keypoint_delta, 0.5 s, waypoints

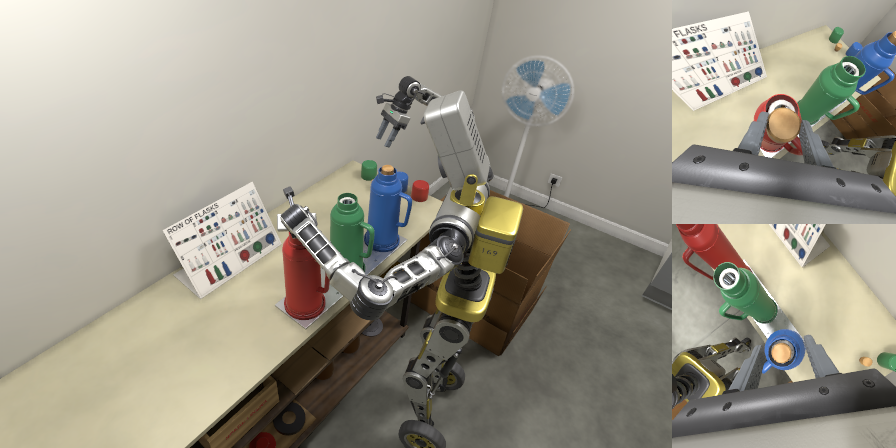R 178 826 1473, -39 91 -17, -41 0 91, 55. L -115 884 1049, -4 71 71, 100 0 5, 44. Base. Camera 2106, 0 64 77, 100 0 0

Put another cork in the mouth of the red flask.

R500500500 L502511502488500500508500499 B500500500
